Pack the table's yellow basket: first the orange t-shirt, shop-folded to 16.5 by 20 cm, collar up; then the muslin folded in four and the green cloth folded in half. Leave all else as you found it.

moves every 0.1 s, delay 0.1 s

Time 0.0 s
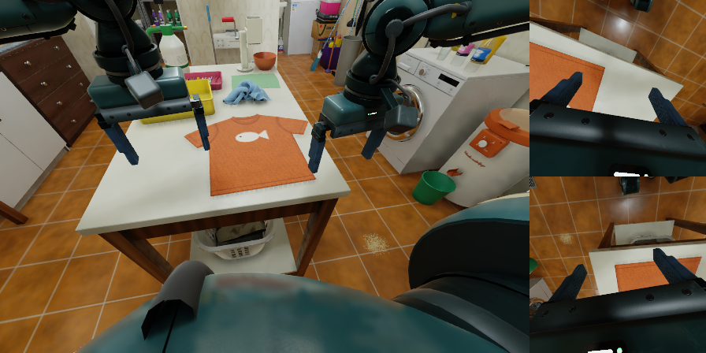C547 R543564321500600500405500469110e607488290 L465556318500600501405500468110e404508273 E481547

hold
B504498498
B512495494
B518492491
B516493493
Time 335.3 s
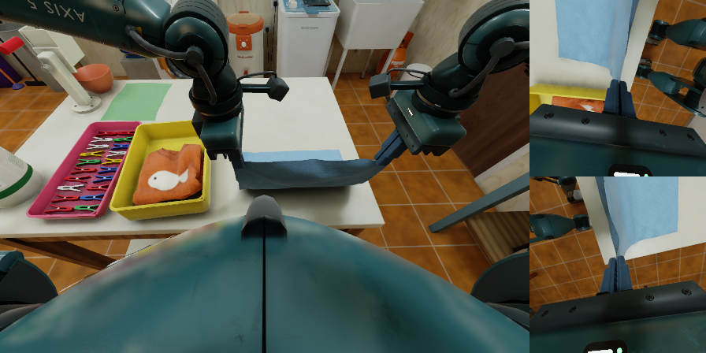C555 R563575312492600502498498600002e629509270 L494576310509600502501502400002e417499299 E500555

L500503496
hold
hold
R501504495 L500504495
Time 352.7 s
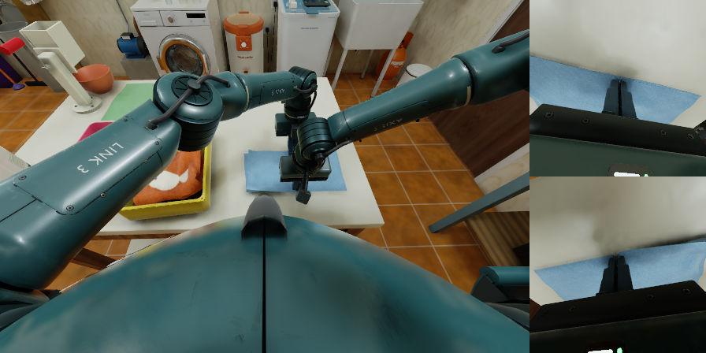C555 R529616325500599516400501496003e591520309 L528617354500599487600500505002e478542309 E500555

R500500500 L500500500
R500497500 L500497500
R500492500 L500492500499501500500
R500488500 L499488500
R500487500 L500486500
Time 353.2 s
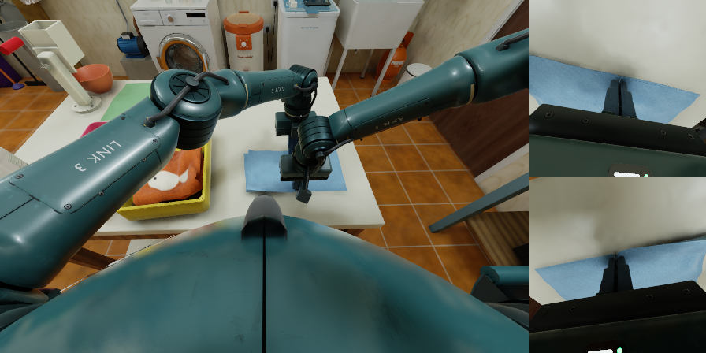C555 R529614325500599516400501496003e592519308 L528616354500599486600501505002e478541308 E500555

R500487500 L500486500
R500487500 L500487500
R500487500 L499487500
R500489500499499500500 L500490500
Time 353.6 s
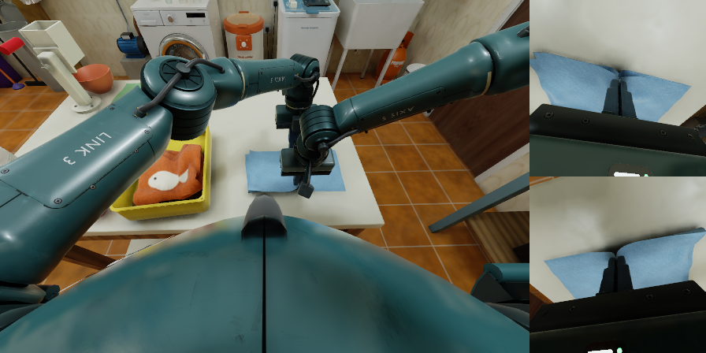C555 R529609325500599516400501496003e593516307 L528610354500599486600501504002e476537310 E500555

R501493500 L500492500
R501496501500500500500
hold
hold
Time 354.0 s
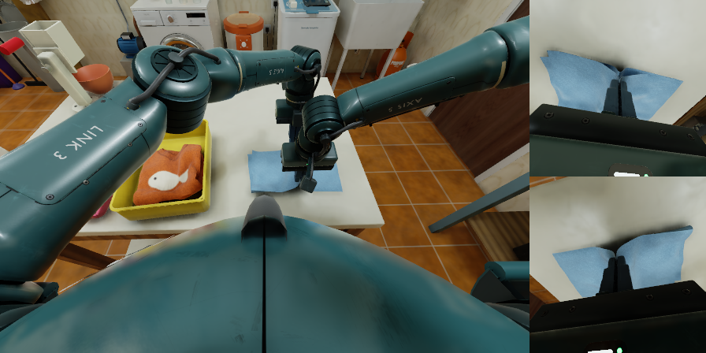C555 R529605325500599515400501495003e594515306 L528606354500599486600501504002e476535310 E500555

hold
L501500500
L501500500500500500533
L500500500
hold
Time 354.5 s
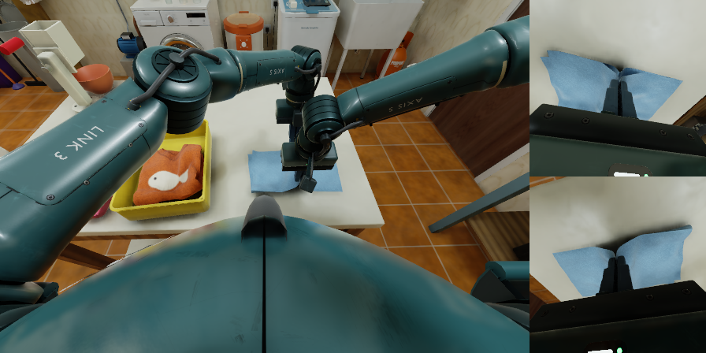C555 R529605325500599515400501495003e594514306 L528606354500599486600501504008e476535310 E500555

hold
hold
hold
hold
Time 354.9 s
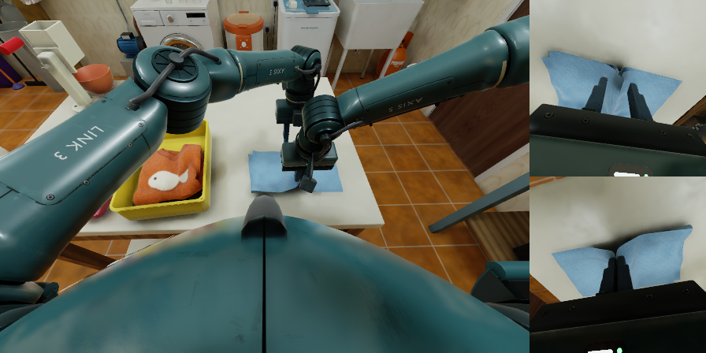C555 R529605325500599515400501495003e594514306 L528606354500599486600501504035e476535310 E500555

L500502500
R500501501 L500503500
L500504500
R500501501 L499505501
R500501501 L499507500
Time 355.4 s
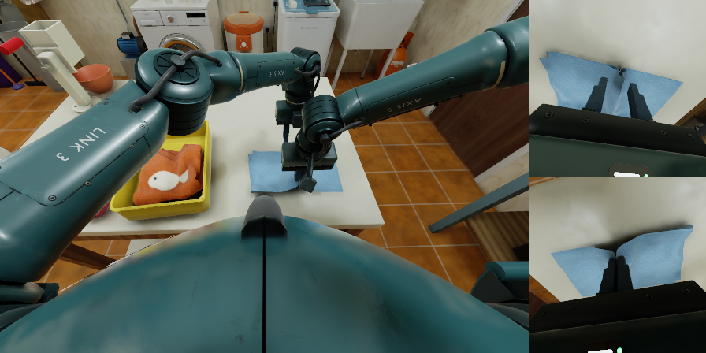C555 R529605325500599515400501495003e594515306 L528607354500599486600501504035e476536310 E500555

R500502501 L500509500
R500502501 L500512500
R500502501 L500514500
R500502500 L500513500
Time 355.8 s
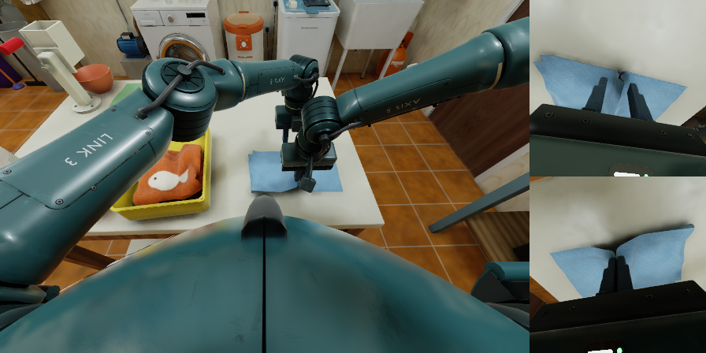C555 R529606325500599515400501495003e594515307 L528612354500599486600501504035e477538309 E500555

R500502500 L500510500
hold
hold
L500500500
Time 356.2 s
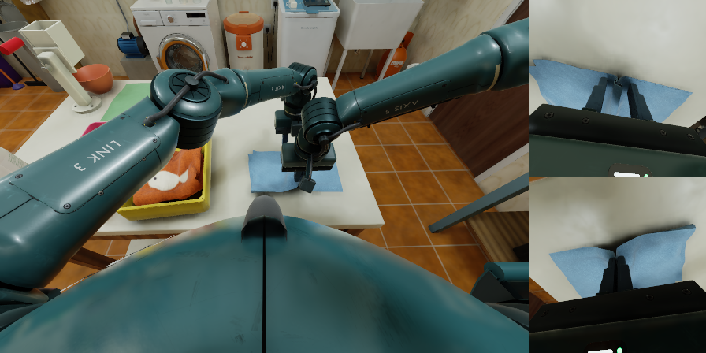C555 R529607326500599515400501495003e594515307 L528615354500599486600501504035e478541309 E500555

hold
L500500500500500500492
L500501500
L500502500
L500502500500500500492
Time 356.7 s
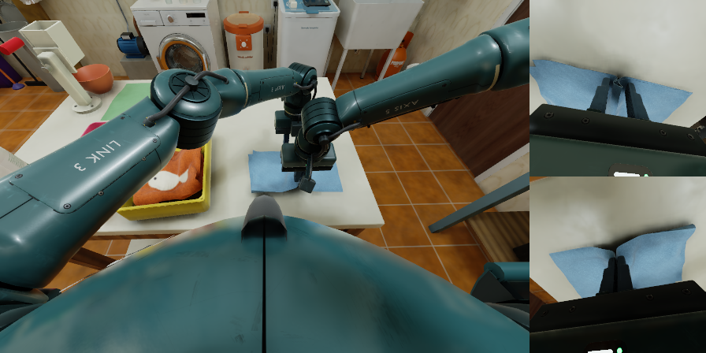C555 R529607326500599515400501495003e594515307 L528615354500599486600501504027e478541309 E500555

hold
L500500500500500500492
hold
L500500500500500500496
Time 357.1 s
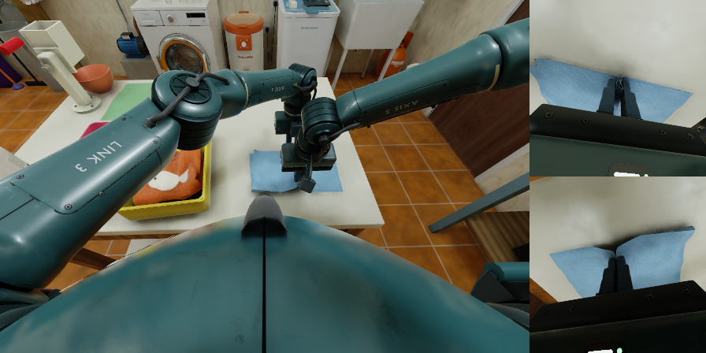C555 R529607326500599515400501495003e594515307 L528616354500599486600501504011e478542308 E500555

hold
L500500500500500500497
hold
hold
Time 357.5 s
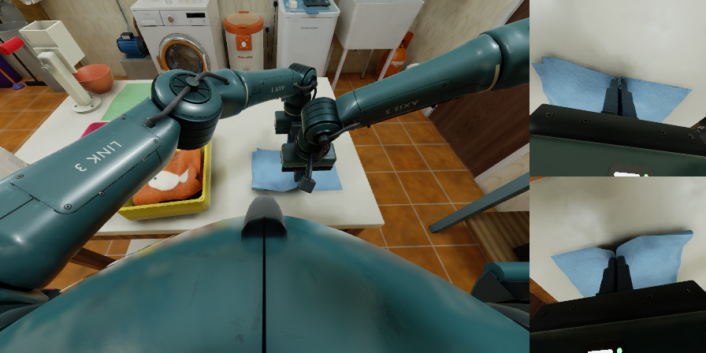C555 R529607326500599515400501495003e594515307 L528616354500599486600501504003e478542309 E500555

L500499500
R500499500 L500497500
R500498500 L500494500
R500496500 L500492500
R499494500 L500488501
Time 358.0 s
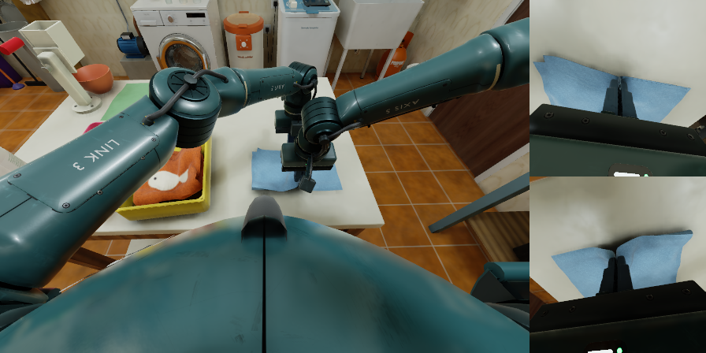C555 R529606326500599515400501495003e594515307 L528614354500599486600501504003e478541309 E500555

R499492499501500501500 L500485501
R500489499 L499482500
R501487499 L499480500
R500485500 L500479499
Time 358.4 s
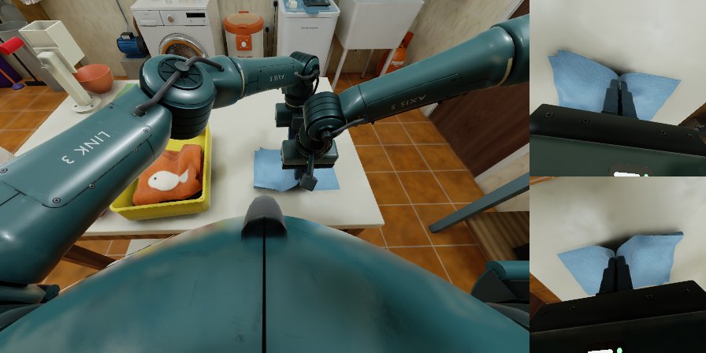C555 R529603325499599516400500495003e595514306 L528608355500599486600501504003e476537310 E500555

R500482500e501487495 L500478499
R500478499 L500476499
R500474499 L499475499
R500473499 L500474499
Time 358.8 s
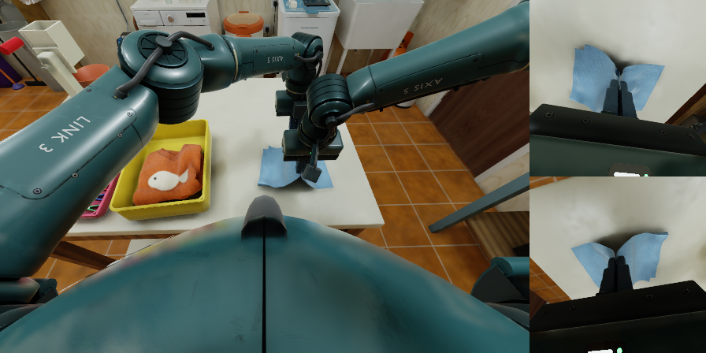C555 R529596325499599516400500495003e596509303 L527599354500599486600501505003e474531311 E500555

R500473500 L499475499
R499474500 L499475500
R498475500 L498475500
R497476499 L497475499
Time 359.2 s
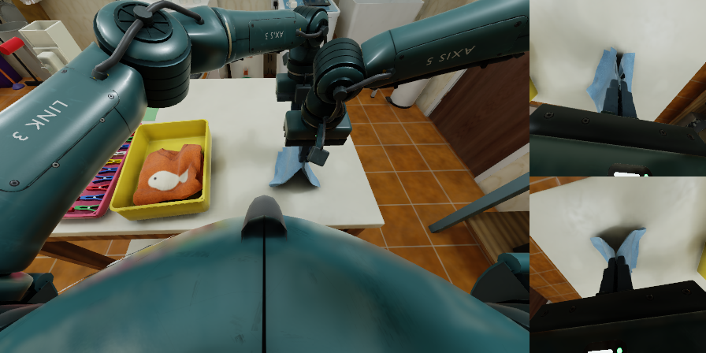C555 R529584325499599516400500495003e598504300 L527589354500599486600501505003e472525311 E500555

R497477499 L496476499
R497481499 L496480499
R497484500e497490496 L497484500
R498489500500499499500 L498489500
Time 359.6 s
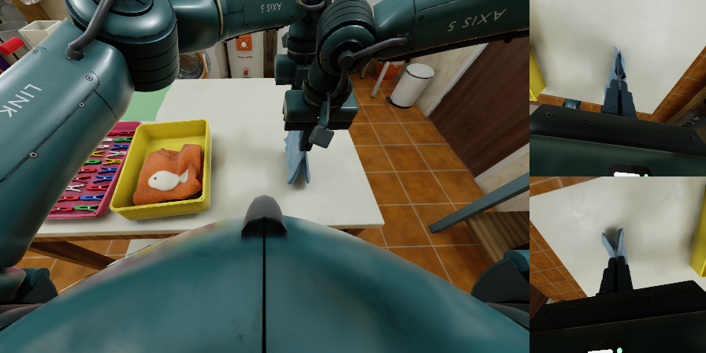C555 R528575324499599516400500495003e598500298 L526579354500599486600501505003e471519310 E500555

R498493500 L498492500
R499496500500500500500
hold
hold
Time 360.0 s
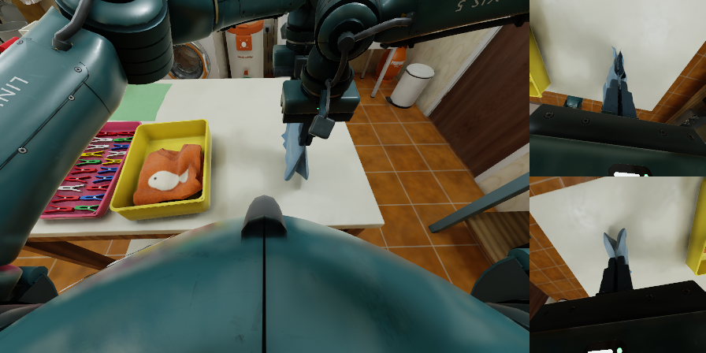C555 R527571324499599516400500495003e597498297 L525575354500599486600501505003e470517310 E500555

hold
hold
L500500500500499499500
hold
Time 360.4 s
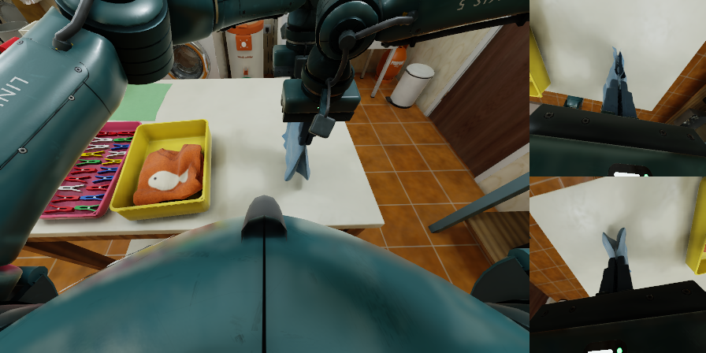C555 R527571324499599516400500495003e598498297 L525575354500599486600501505003e470517310 E500555

L500500500500500500500
hold
hold
R498497500 L497497500
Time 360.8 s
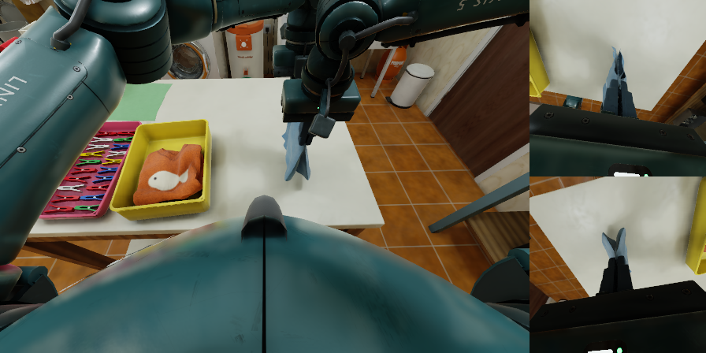C555 R527571324499599516400500495003e598498297 L525575354501599486600500505003e470517310 E500555

R493493500499499500500 L492492500500499500500
R489488501499497500500 L487487500500497500500
R487486501499497500500 L484485500500497499500
R486485501499497500500 L483484500501497499500
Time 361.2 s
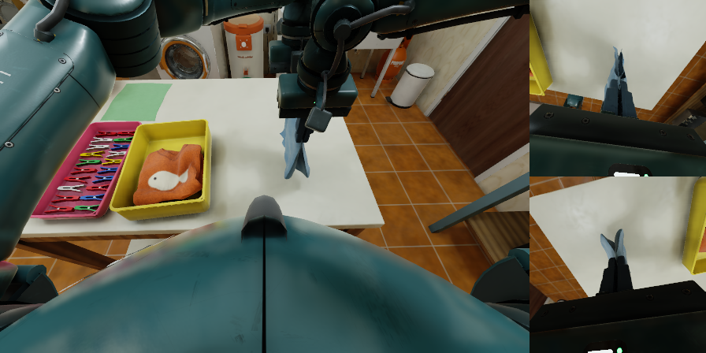C555 R524569324499599515400500493003e596497298 L522573354501599486600500507003e466515311 E500555

R485484501499497500500 L483483501501497500500
R486485501500497500500 L484484501500497500500
R489487501500498500500 L486486500500498500500
R492492501 L491491500500498500500
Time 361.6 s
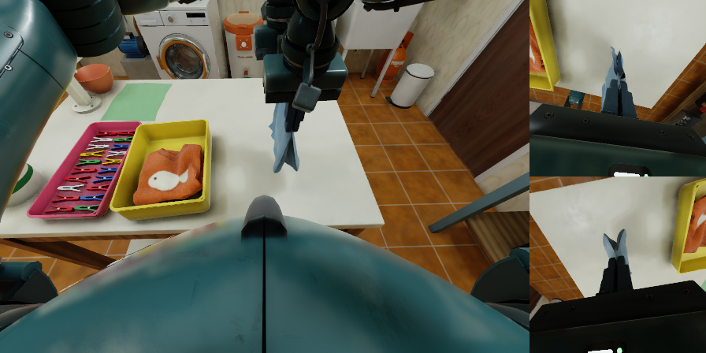C555 R519562325498599514401500489003e591495299 L515566355502599487599499511003e458510311 E500555

R496496501500499500500 L496496500
hold
hold
hold
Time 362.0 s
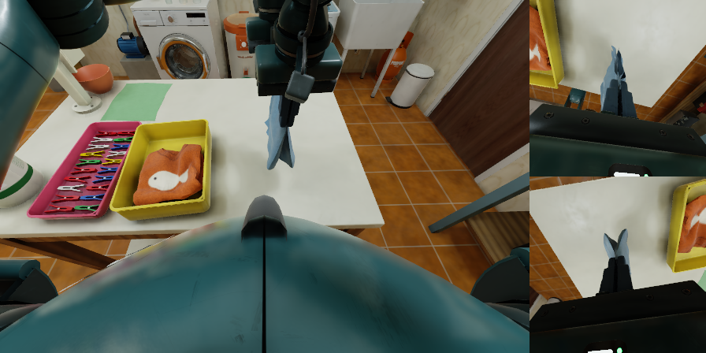C555 R516560325498599514401500487003e589494299 L513563355502599488599499513003e455508310 E500555

B500501500
B500504500
B500510500
B500517500
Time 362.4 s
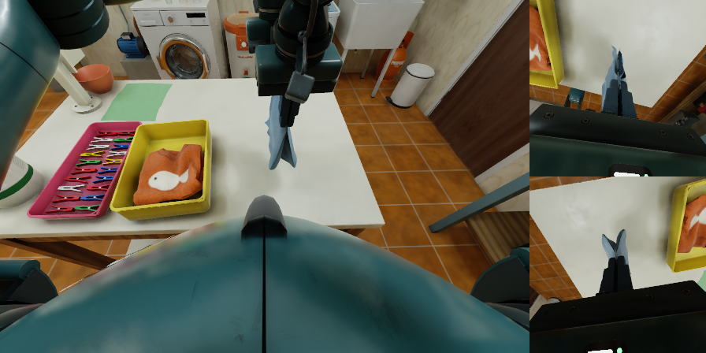C555 R516560325498599514401500487003e589494299 L513563355502599488599500513003e455508310 E500555

R499500500 B499523500
B499527500
B499531500
B500534500
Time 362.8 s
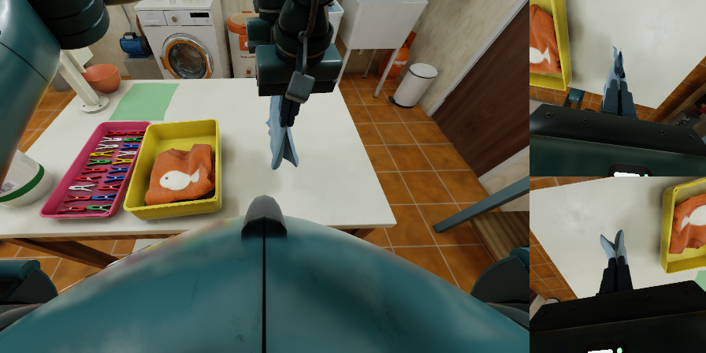C555 R517560325498599514401500487003e588494299 L513563355502599487599500513003e454508310 E500555

B500536500
B499537500
B499537500
B499535500
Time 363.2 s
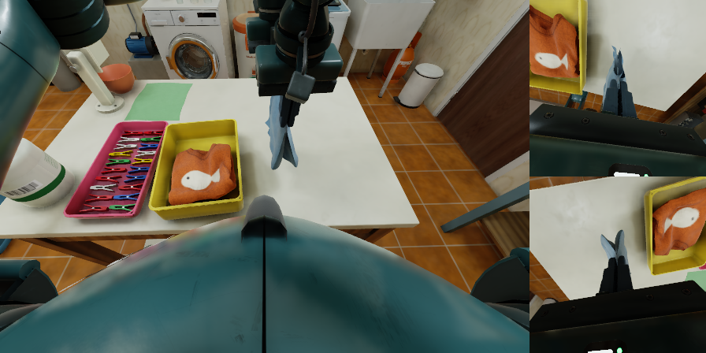C555 R517560325498599514401500488003e590494299 L513563355502599487599499513003e456508310 E500555

B500533500
B500529500
B500525500
B499520500
